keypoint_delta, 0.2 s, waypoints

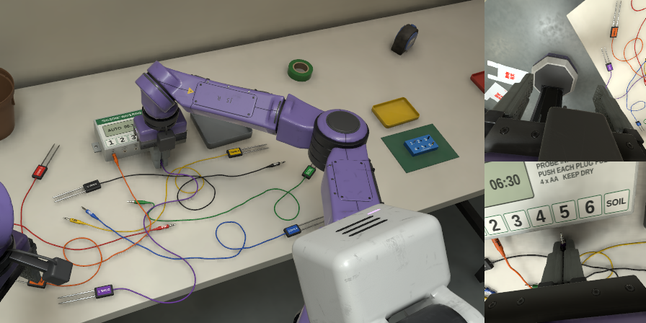R -60 984 801, 0 100 0, 92 0 40, 6. L -223 759 352, 0 100 0, 36 0 93, 94. Camera 1007, 9 77 63, 99 -12 0

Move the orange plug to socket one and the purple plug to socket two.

R445499482507501503496500498 L500500499500499501500499501
